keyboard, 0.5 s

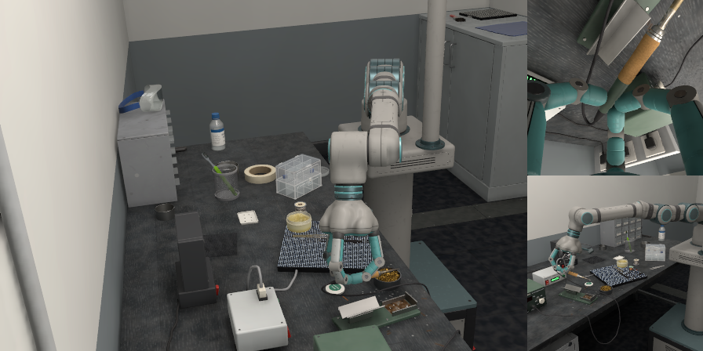R 135 726 1071, -5 93 -37, 50 -30 -82, 9, tips 0 -21 161, 6 6 160, -11 7 158. Camera 849, -2 40 92, 100 6 0

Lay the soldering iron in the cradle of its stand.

> f23 w2 e2 x9
